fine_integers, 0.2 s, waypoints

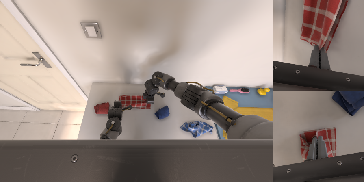R 503 -92 791, -1 0 -100, -100 -4 1, 2. L 472 125 788, 61 2 -79, -79 -3 -62, 2. Base. Head 0 60. Camera 117 0 1618, 50 0 -87, 0 -100 0
50282,-9157,79119,22638,-21763,-115,201,47172,12530,78833,-18695,18010,-6195,193,0,0,0,-4,10463

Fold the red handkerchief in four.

50591,-9158,79305,22648,-21763,-95,0,47282,12528,79019,-18693,18009,-6193,514,0,3,0,2,10461
